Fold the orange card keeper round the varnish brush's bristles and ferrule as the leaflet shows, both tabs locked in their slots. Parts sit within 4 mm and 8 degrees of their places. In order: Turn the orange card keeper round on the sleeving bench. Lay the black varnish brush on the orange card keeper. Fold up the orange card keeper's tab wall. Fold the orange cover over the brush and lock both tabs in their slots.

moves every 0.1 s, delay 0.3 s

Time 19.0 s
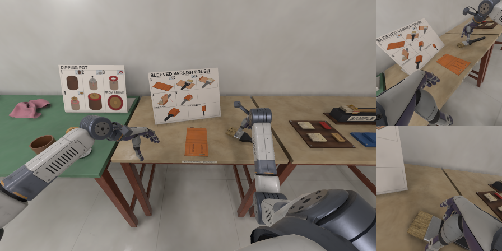C541 R568638397475595522561498579071t515490624i518604625m505548598r490539582l480536568e563634295 L456623349531594489457503410088t515504624i521401626m504402625r488401622l472401605e391589261

Rm500509500r501517498l499526494
Rm500504500r500508498l500508496
Rm500503500l501504498
hold
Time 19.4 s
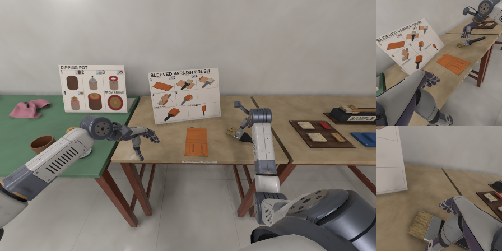C541 R568638397475595521561498579096t515488623i520601626m504603625r487600623l471600605e563634295 L456623349531594489457503410088t515504624i521401626m504402625r488401622l472401605e391589261

hold
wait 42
R499505498498500496500t500509501i501498500m500495500r500494500l500496502
R498510497495500493500
R498515496494500492500t500508501m500495500r500494500l500496502
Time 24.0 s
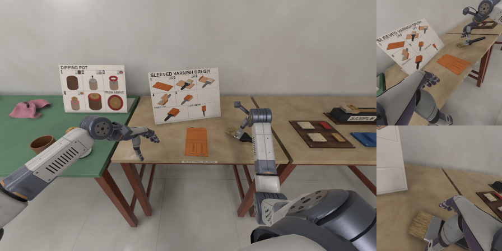C541 R568638397475595522561498579096t515488623i520601626m504606625r487607621l472603603e563634295 L456623349531594489457503410088t515504624i521401626m504402625r488401622l472401605e391589261

R499515497496500494500t500506500m500495500r500494500l500495502
R499515498t500506500i500504498m500495500r500494500l500495502
R499512500499500499500t500505500i500504498m500495500r500494500l500494502
R500508500t500506500i500509498m500495500r500494500l499494501
